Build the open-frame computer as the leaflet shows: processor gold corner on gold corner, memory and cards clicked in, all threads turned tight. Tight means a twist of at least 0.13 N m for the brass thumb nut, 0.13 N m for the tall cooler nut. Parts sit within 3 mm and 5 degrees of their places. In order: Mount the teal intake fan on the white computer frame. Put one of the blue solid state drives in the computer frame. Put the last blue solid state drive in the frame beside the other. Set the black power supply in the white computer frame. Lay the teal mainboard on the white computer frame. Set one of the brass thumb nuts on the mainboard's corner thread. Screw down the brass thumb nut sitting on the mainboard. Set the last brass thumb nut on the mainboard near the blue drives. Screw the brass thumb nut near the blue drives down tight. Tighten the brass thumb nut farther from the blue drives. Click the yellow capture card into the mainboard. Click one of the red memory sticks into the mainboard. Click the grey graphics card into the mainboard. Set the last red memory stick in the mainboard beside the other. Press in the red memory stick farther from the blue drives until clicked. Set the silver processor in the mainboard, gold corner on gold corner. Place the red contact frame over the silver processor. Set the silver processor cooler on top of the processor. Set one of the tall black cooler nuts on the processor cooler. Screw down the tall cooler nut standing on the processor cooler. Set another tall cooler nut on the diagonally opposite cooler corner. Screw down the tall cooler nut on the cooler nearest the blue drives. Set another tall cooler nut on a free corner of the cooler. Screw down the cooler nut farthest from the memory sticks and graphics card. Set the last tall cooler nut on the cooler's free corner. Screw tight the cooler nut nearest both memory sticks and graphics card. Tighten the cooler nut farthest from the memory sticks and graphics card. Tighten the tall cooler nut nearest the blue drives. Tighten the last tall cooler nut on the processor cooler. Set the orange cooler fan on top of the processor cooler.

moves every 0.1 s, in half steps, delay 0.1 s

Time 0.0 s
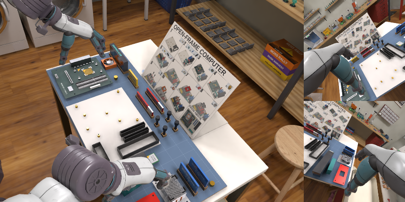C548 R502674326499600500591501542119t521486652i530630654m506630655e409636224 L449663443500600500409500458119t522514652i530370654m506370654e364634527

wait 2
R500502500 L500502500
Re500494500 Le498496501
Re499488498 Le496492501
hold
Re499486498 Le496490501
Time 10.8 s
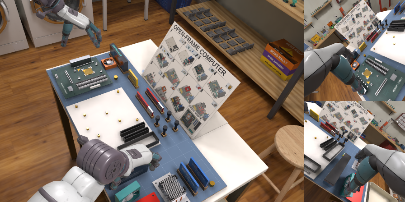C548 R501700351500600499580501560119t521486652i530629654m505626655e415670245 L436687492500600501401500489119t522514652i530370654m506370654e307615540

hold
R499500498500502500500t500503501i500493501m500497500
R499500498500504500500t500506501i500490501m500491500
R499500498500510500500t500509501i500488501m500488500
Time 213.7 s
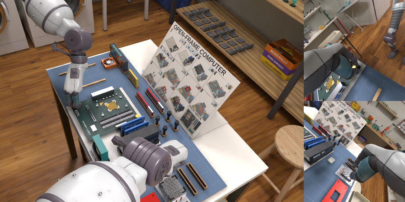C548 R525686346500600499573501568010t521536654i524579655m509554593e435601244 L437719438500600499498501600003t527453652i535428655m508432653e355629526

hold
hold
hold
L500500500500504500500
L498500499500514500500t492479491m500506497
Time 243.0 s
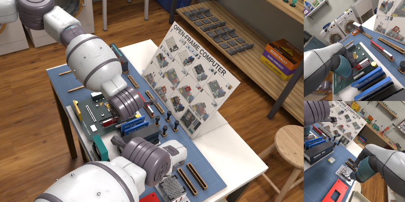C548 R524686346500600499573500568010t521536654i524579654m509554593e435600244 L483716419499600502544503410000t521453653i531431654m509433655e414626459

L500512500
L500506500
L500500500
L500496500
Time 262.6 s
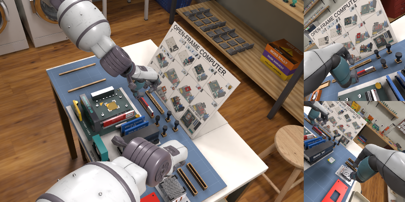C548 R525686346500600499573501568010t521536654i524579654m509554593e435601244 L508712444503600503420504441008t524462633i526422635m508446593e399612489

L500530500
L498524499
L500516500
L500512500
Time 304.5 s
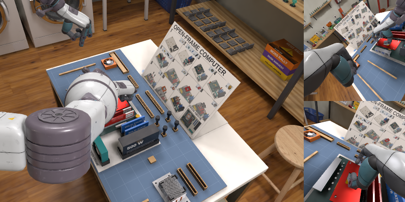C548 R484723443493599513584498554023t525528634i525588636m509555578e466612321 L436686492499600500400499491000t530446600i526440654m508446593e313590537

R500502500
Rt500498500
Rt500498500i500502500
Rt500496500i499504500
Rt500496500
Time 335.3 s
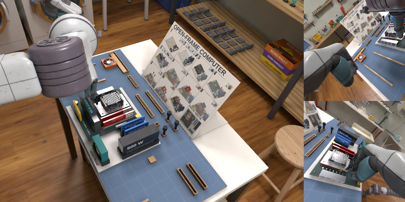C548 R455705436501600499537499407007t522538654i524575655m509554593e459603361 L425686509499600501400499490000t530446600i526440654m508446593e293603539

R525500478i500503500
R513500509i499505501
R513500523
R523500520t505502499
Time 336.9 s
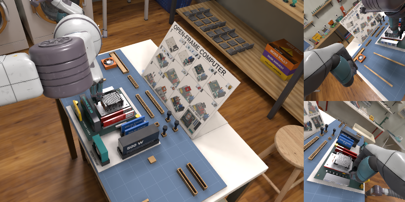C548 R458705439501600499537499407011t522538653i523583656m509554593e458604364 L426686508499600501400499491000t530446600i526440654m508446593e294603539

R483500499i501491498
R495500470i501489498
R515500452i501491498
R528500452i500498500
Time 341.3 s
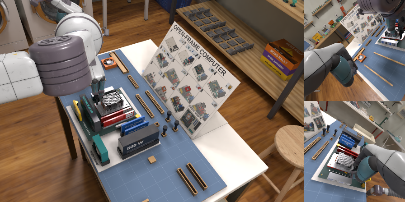C548 R460705441501600499537499407009t522539653i524582656m509554593e458604365 L426686509499600501400499491000t530446600i526440654m508446593e294603539

R471500492i499495499
R469498509i499493499
R478500509i500491498
R489502484i501489497
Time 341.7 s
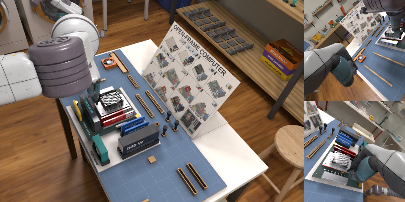C548 R456705439501600499537499407012t522537653i522585656m509554593e458604365 L426686508499600501400499491000t530446600i526440654m508446593e294603539

R505502459i501488497
R521500450
R527500463i500501500
R517500495i499505501
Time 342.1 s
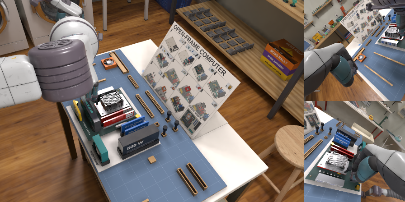C548 R457705432500600500537499407007t521536653i524573653m509554593e460603358 L426686509499600501400499490000t530446600i526440654m508446593e293603539

R514500519
R519500524t503504500
R528500511t505504500
R529500492
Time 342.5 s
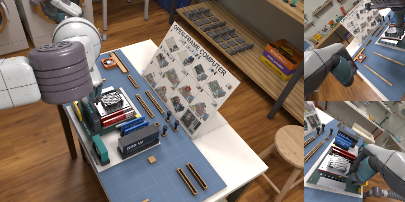C548 R460705435500600499537499407012t518534654i523578654m509554593e460603360 L425686509499600501400499490000t530446600i526440654m508446593e293603539

R522500489t505507499
R510500514t502509498
R495502539t500510498
R477500548t499505499
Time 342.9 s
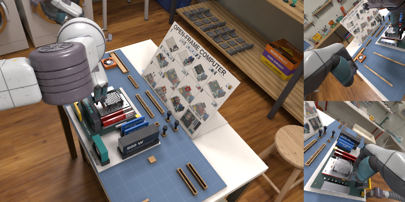C548 R464705436500600500536500407007t524538653i523578654m509554593e459604362 L426686508499600501400499491000t530446600i526440654m508446593e294603539

R471500536t498499500
R479500506t498497500
R483502486
R478502481t499498500i499495499
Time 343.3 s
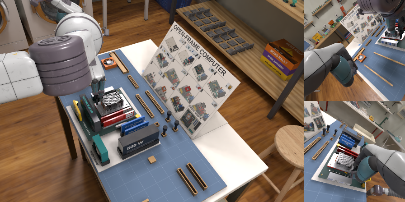C548 R460705441501600499537499407009t522539653i524583655m509554593e458604365 L426686509499600501400499491000t530446600i526440654m508446593e294603539

R471500492i499494499
R471498508i500493499
R478500509i501491499e495494512
R487502485i501489498
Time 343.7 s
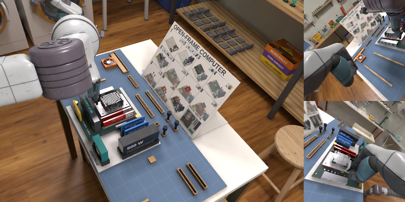C548 R456705439501600499537499407011t522538653i522585656m509554593e458605365 L426686508499600501400499491000t530446600i526440654m508446593e294603539

R503500462i501488498
R523500450
R529498462i500502500
R519500494i499505501
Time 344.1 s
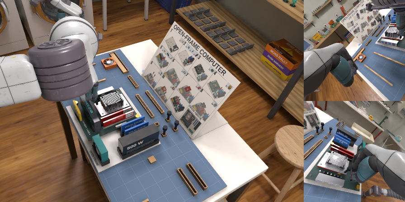C548 R457705432500600499537499407007t521536653i524573654m509554593e460602358 L426686509499600501400499490000t530446600i526440654m508446593e293603539

R511502518t502503500
R519502522
R528500511t506504500i500501500
R529500493
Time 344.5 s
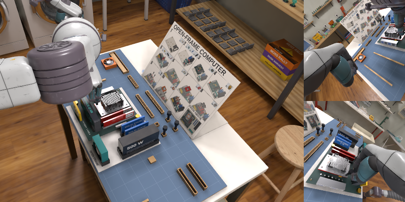C548 R459705435500600499537499407012t517534653i523578655m509554593e460603360 L425686509499600501400499490000t530446600i526440654m508446593e293603539

R522500491t506508499
R513500515t504510499
R497500538t501511498
R477500548t499504499
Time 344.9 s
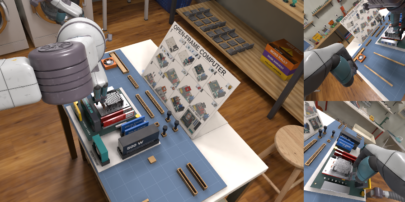C548 R464705435500600499537500407009t525537654i523578655m509554593e460603360 L426686509499600501400499491000t530446600i526440654m508446593e294603539

R469500536t497499500
R479500506t497496500
R485502486
R478502481t499498500i499495499
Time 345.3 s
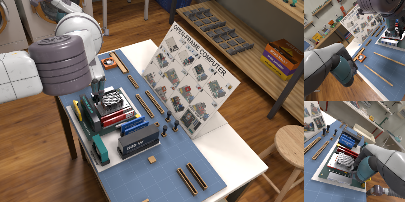C548 R461705442501600499537499407009t522539653i524583656m509554593e458604366 L426686509499600501400499491000t530446600i526440654m508446593e294603539

R470500490i499495499
R471500507i499493498
R478500509i500492498
R487500485i501490498
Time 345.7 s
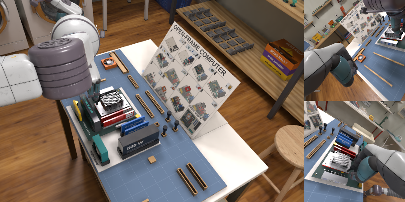C548 R456705439501600499537499407012t522537653i522585656m509554593e458604365 L426686508499600501400499491000t530446600i526440654m508446593e294603539

R497500468i501489498
R500500473i501493498
Ri500501500
Ri499504501
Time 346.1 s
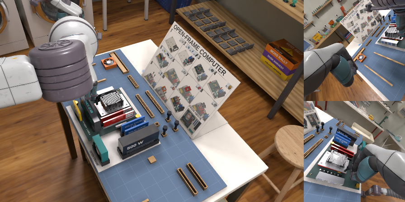C548 R454705435500600500537500407006t522537653i524574653m509554593e459604361 L426686509499600501400499490000t530446600i526440654m508446593e293603539

hold
Ri500503501
R502500499
R514500485i500501500
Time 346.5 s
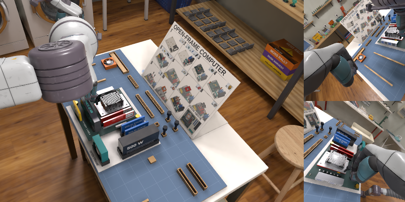C548 R454705435500600499537499407008t522537653i524578655m509554593e459604361 L426686509499600501400499490000t530446600i526440654m508446593e294603539

R529500471e507488473
R526500482
R513500509
R514502521t504504500
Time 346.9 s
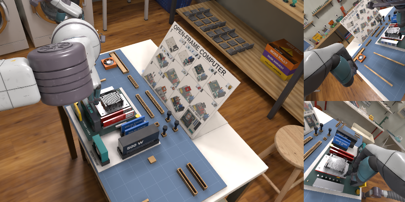C548 R458705432500600499537500407012t518534653i524579655m509554593e460602358 L426686509499600501400499490000t530446600i526440654m508446593e293602539

R524500518t506504500
R528500502t506505500
R526500488t507507499
R517502501t505509498
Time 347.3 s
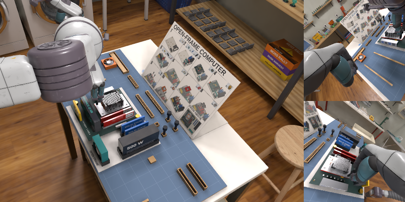C548 R462705435500600499537499407014t520532654i524579655m509554593e460603360 L425686509499600501400499490000t530446600i526440654m508446593e293603539

R506502527t502511498
R484500546t499508498
R468500547t497500500
R473500522t497497501
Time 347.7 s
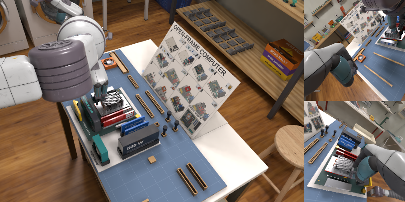C548 R462705440500600499536499407004t525542652i524579655m509554593e458605366 L426686508499600501400499491000t530446600i526440654m508446593e294602539

R485500492
R482502480t498497500i499494499
R472502483t499499500i499494499
R471500500i499493499
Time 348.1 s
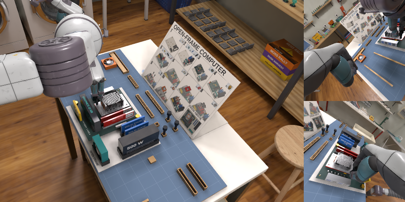C548 R459705439501600499537499407011t522538653i523584656m509554593e458604364 L426686508499600501400499491000t530446600i526440654m508446593e294603539

R475500514i500492498
R485500498i501490498
R493500471i501488498
R514500454i501490498
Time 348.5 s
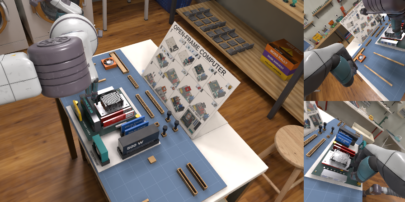C548 R454705439501600499537499407009t521537653i523579655m509554593e459604363 L425686509499600501400499490000t530446600i526440654m508446593e293603539

R528500452i500498499
R525500478i499503500
R513500509i499505501
R513500523i499504501e495498518
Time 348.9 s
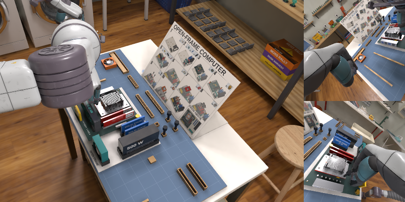C548 R458705432500600500537500407009t518536653i524576654m509554593e460604358 L426686508499600501400499490000t530446600i526440654m508446593e294603539

R525500520t505501500e496496514
R530500502t506503500e500496500
R527500486t507505499
R517502501t505508499
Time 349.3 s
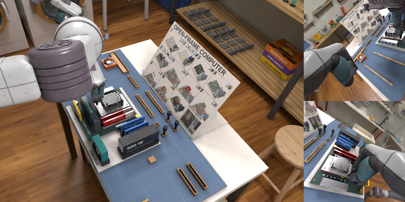C548 R462705435500600499537499407015t521531654i523578655m509554593e460603359 L425686509499600501400499490000t530446600i526440654m508446593e293603539

R507500529t502511498
R484500546t499508498
R468500547t497501500
R473502521t497497500
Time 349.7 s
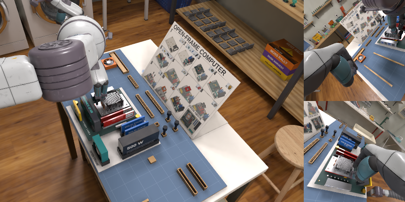C548 R463705439500600499537500407005t525540653i523578655m509554593e458604364 L426686508499600501400499491000t530446600i526440654m508446593e294603539

R485500492
R482502480t499498500
R473502485i499495499
R469500501i500494499
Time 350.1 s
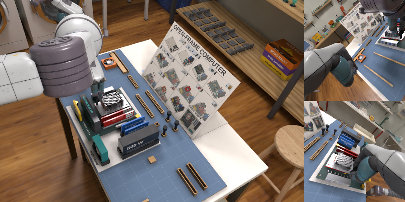C548 R459705439500600499537499407011t522538653i523583656m509554593e458604364 L426686508499600501400499491000t530446600i526440654m508446593e294603539

R473500514i500492498
R485500498i501490498
R495500470i501488498
R513500452i501490498
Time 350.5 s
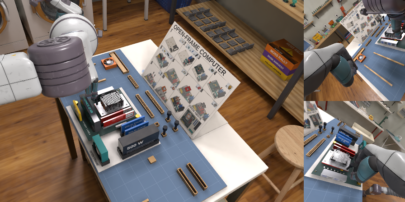C548 R454705439501600499537499407009t522537653i523579655m509554593e459604363 L425686509499600501400499490000t530446600i526440654m508446593e293603539

R528500452i500498499
R525500478i499504500
R513500509i499505501
R515500523i499504501
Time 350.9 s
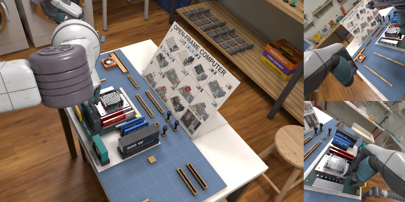C548 R458705432500600500537500407010t518535653i524576654m509554593e460604358 L426686508499600501400499490000t530446600i526440654m508446593e293603539

R525500520t505502501
R530500502t506503500e499492498
R527500486t506505500
R515496496t504508499
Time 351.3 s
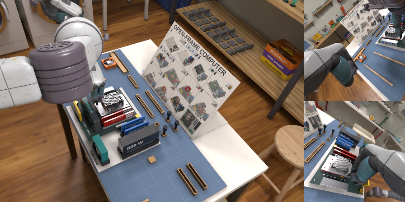C548 R462705435500600499537499407014t522531654i523578655m509554593e460603359 L426686509499600501400499490000t530446600i526440654m508446593e293603539

R503494516t501510498
R496494522t499509498
Rt498504499
R499500502t497498500
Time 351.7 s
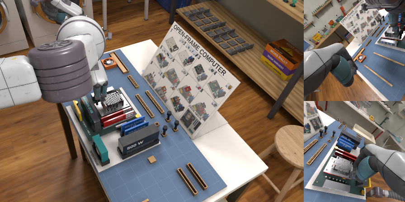C548 R464704436500600499537499407006t524540653i523578655m509554593e459603361 L426686509499600501400499491000t530446600i526440654m508446593e294603539

hold
Rt498496500
hold
R500494500t500496500i500503500
